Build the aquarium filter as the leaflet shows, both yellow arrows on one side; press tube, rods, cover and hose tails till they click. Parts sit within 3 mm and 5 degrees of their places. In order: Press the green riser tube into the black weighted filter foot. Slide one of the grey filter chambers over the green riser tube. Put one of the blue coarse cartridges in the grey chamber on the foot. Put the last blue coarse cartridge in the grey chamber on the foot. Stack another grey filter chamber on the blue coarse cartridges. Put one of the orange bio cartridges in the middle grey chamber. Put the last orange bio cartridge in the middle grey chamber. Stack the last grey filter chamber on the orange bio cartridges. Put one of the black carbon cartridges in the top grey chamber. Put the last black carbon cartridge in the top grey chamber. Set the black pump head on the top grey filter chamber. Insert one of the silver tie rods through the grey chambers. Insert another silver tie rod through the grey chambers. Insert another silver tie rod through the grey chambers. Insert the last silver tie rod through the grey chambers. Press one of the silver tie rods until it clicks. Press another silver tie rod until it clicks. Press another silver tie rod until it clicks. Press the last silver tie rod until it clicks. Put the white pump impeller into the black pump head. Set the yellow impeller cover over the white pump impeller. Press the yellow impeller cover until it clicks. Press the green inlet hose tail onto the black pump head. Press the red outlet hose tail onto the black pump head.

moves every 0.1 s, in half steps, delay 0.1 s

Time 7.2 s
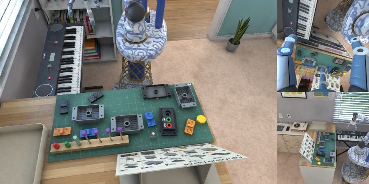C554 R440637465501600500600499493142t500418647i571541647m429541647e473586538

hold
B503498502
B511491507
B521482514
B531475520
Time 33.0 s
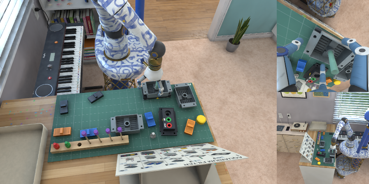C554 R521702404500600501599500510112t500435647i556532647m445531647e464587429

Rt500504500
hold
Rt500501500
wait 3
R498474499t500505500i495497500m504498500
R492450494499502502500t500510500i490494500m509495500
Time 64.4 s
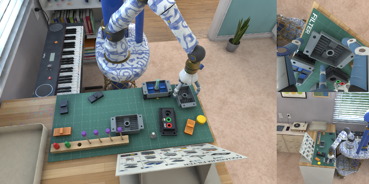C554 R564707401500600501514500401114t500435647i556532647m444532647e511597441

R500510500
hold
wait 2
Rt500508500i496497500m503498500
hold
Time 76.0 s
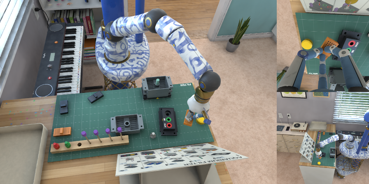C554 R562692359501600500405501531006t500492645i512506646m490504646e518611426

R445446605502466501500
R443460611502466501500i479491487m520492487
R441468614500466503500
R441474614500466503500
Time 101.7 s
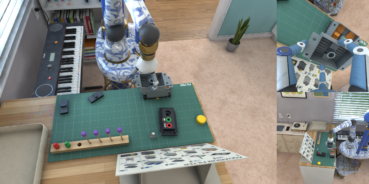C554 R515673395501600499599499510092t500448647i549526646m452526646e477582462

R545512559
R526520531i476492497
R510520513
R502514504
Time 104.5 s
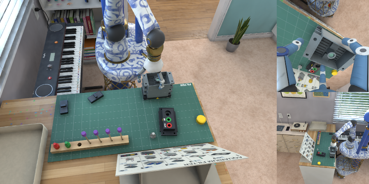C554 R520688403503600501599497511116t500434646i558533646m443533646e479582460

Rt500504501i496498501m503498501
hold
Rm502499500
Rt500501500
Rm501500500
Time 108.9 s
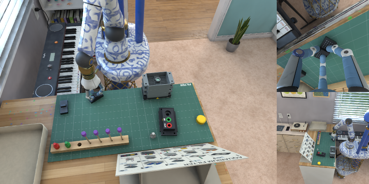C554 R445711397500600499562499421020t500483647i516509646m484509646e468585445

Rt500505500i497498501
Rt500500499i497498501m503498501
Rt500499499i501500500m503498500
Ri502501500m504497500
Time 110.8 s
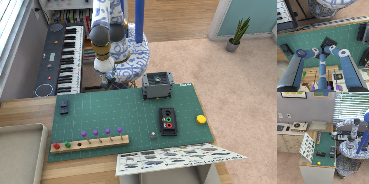C554 R471680399500600499589500455008t500488645i512506645m490505645e470581474

R628468509502444497500
R629472511502444497500
R625478510500450497500
R619486510500462497500
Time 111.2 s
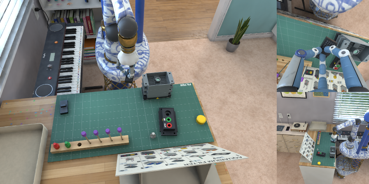C554 R498673401500600500600500495008t500488645i512506645m490505645e471581472

R601500508502476497500i479492487m520492487
R570516505502488497500
R539522503
R516520502500498497500
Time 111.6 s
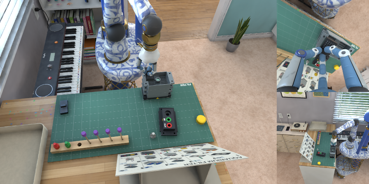C554 R516674403501600500599499510008t500489645i512506645m490505645e475581466

R504516501
R500508500
R498504499
hold
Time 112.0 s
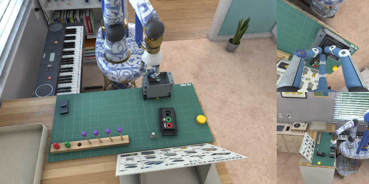C554 R517677403501600500599499511008t500489645i512506645m490505645e476582465

R500500500
Rt499512493i479492487m521493487
hold
R500506500
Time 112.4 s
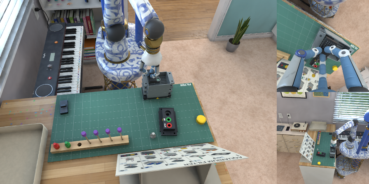C554 R517677403501600500599499511008t500489645i512506645m490505645e476582465

R502518501501496496500
R502524501
R500520500500498497500
R500516500
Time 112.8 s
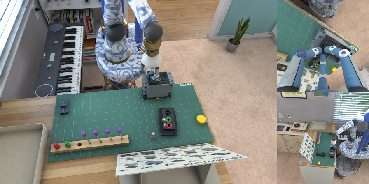C554 R518681403504600501599496513008t500489645i512506645m490505645e476582464

R500516500t499512494i478493487m520493488
R500512500
hold
hold
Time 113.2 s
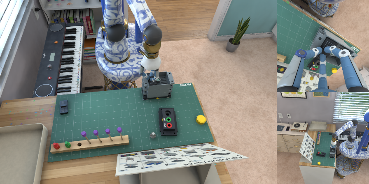C554 R518683403504600500599496513008t500489645i512507645m490505645e477582463

R500500500
hold
Rt500494499i499499501m501500501
Rt500491502
Rt500485505
Rt500485504m503499499
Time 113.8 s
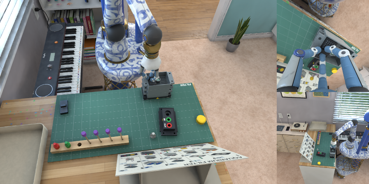C554 R518684403504600500599496513015t500482646i513507647m488506647e477582463

Rt500485504
Rt500484502
Rt500484502
Rt500484501i498500500m502499500
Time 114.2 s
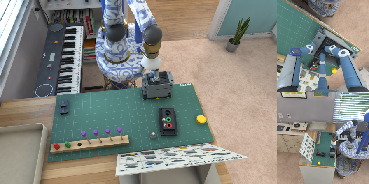C554 R518683403504600500599496513027t500464650i513506647m488505647e477582463

hold
hold
hold
R500510500
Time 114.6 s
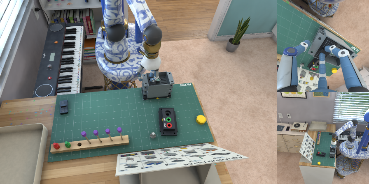C554 R518684403504600500599496513035t500451651i514507648m488505648e477582463

R500520500
R500522500
R502520501
R502512501
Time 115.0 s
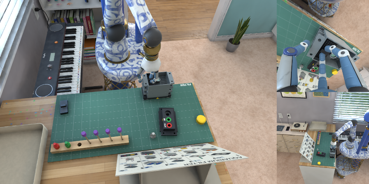C554 R518688403504600500599496513035t500451651i514507648m488505648e478582461

R500504500
hold
hold
Rt500484498i505503500m495503499
Rm495503500
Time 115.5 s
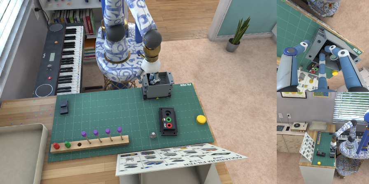C554 R518689403504600500599496513036t500450651i513507648m488505648e478582461

Rt500484498m495503500
Rt500487497i505503500m495503501
Ri506503501m497501501
Ri505503501
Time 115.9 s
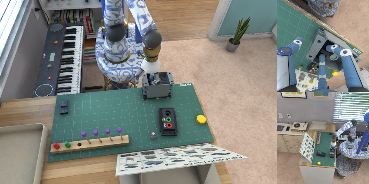C554 R518689403504600500599496513058t500429648i519510648m482508648e478582461

Ri501500501m499501501
Ri498499501m499501501
Ri496497501m498501501
Ri495497501
Ri495497500m500501500
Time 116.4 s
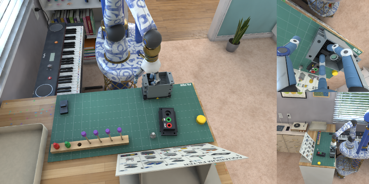C554 R518688403504600500599496513061t500426647i519509649m481509649e478582461

Ri496498499m501500500
R498498499t500511500i504504498m500502498
R498476499t500518500i505504498
R496450499t500520499m499502498
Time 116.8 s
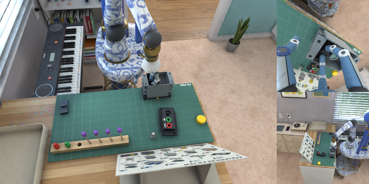C554 R518688403504600501599496513056t500433647i517509647m481510648e477582462

R474438494500506500500t500517499
R446440488500518500500t500513500
R412460482502540501500t500512500
R389480479502562501500t500512500
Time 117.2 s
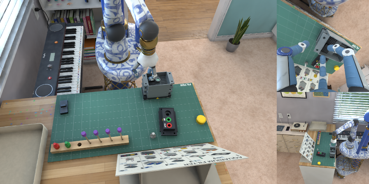C554 R510675401504600500600496502045t500454647i520511647m480511646e473581469

R392496478502576501500t500512500
R404506480500582503500t500512500
R412510479500582503500t500512500
R415512481500582503500t500504498i493496497m507496497
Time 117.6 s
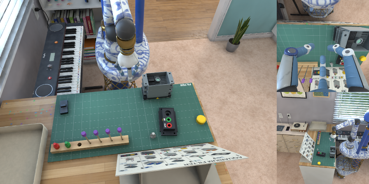C554 R487675397504600499585496448035t500470647i520511647m480511646e471581471

R417512483500584503500t500516493i477487487m522487487
R417514483500584503500t500503501i501501501m499501501
R417514483500582503500t500508498i493496497m506497497
R417512483500582503500t500496503i512507505m488507506
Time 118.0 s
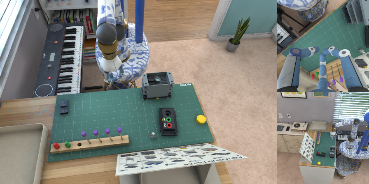C554 R469678393502600498538498408013t500480645i511506643m490506643e471581468

R417512483500582500500i509505503
R418512481500582500500m491505504
R418514481500584503500t500498501
R418514481500584503500
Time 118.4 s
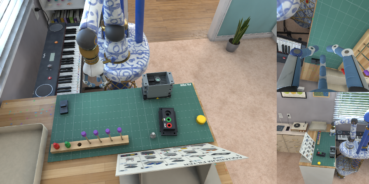C554 R451680389501600499477499403028t500478646i519511646m481511646e469582459

R417514483500582500500
R415516481500582500500
R411522480499582502500e490516439
R407530479499580502500e486522430
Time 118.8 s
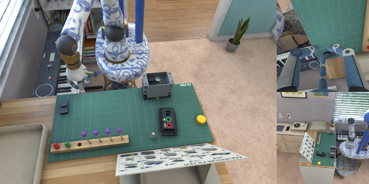C554 R432684385500600499424500435030t500477646i520511646m480511647e466585447

R402544479500568500500
R405556478500552500500
R436558485499530502500
R468550492499512502500
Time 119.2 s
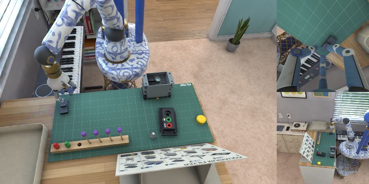C554 R411694381501600500403501477030t500477646i520511646m480511647e460592431

R488534498
R498520499499500502500
R501510498
hold
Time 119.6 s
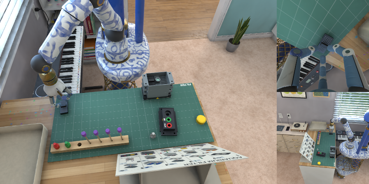C554 R409701380500600500402500480030t500477646i520511646m480511647e459594428

R500502500
hold
hold
R500520503
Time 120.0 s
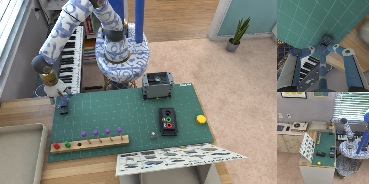C554 R409701380500600500402500480030t500477646i520511646m480511647e459594428

R502538504
R500538503498500499500
R500528500
R499520502
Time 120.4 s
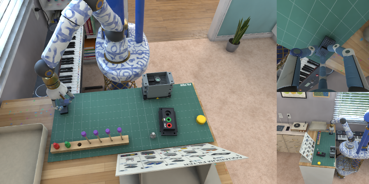C554 R409709381500600499402500480030t500477646i520511646m480511647e457596425

R500516500
R502510501
hold
hold
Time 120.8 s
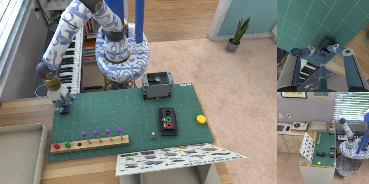C554 R409711381500600499402500480030t500477646i520511646m481511646e457597424

hold
Rt500505500i496498500m504498500
hold
Rt500505500i496498500m504497500
Rt500505500i496498500m504498500
Rt500505500i496498500m503498500
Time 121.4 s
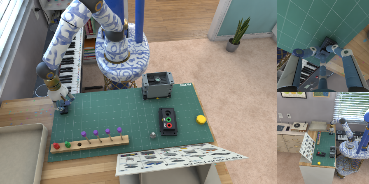C554 R409711381500600499402500480020t500483646i516509646m485509646e457597424

Rt500505500i496498500m504498500
Rt500505500i496498500m504498500
Rt500500499i501500500m504498500
Rt500504498i495497498m504498498
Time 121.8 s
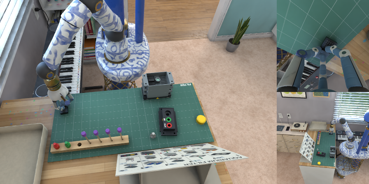C554 R409711381500600499402500480013t500487647i514508647m488507647e457597424

Rt500510495i487493493m511493493
Rt500516492i480489487m517490488
Rt500516491i480488486m519489487
R500486500t500514492i480489487m518491488
R500462500i481490488
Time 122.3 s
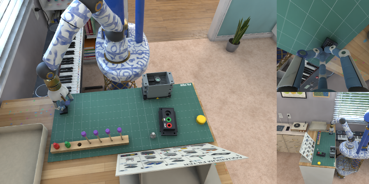C554 R409711381500600499402500480006t500491645i512505645m489505645e457596425

R510434503t500512493i480491488m519492488
R528410507
R555404511
R583414517502502501500
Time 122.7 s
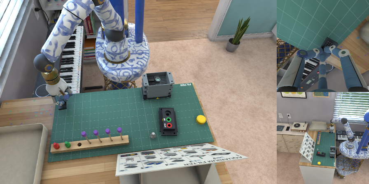C554 R413695382500600498402500480006t500491645i512505645m490505645e463589436

R605432522503504500500
R617450526
R623464526501504498500i480492488m519493488
R625474525
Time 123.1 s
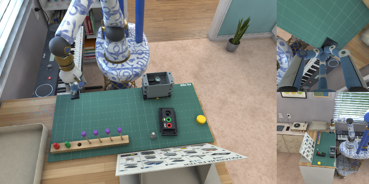C554 R436682386500600499402500481006t500491645i512505645m490505645e469583455

R628480525501504498500
R628482525
R630484526501504498500
R630484526t500511494i479493488m520493488
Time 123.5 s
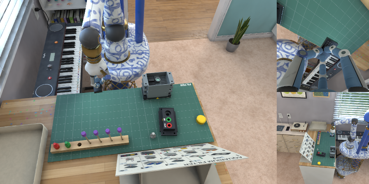C554 R464677391500600499401500484006t500491645i512505645m490505645e470581467

R630482526501504498500
R630482526
R630484526501504498500
R631484525
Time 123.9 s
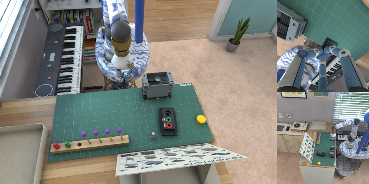C554 R492673397499600499401499486006t500491645i512506645m490505645e471581470

R631486525500502497500
R633488526500502497500
R627494527
R621502524500502497500
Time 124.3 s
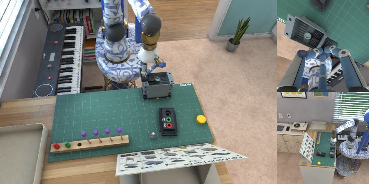C554 R520670402499600499401499488006t500491645i512506645m490505645e477582465

R599512520i478493487m521494488
R568524513
R538528507
R515522504
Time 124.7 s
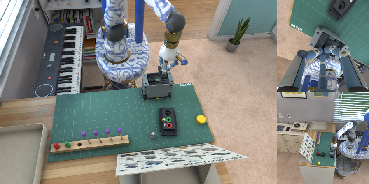C554 R538674406499600499401499489006t500492645i512506645m490506645e483583458

R504514501
R500508500t500509495i479494488
R500504500
hold
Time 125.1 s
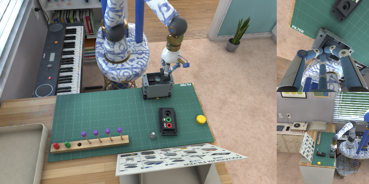C554 R539677406500600500401500489006t500492645i512506645m490506645e484583458

R500500500
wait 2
R500510497500498503500
R500520497
R500522497500498503500
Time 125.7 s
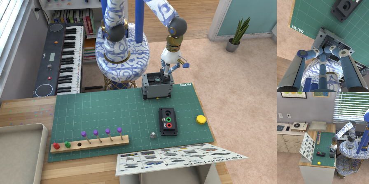C554 R539679406499600500401499488006t500492645i512506645m490506645e485583457

R498518499
R500516500t500508495i478494487m521495487
R500514500
R500510500
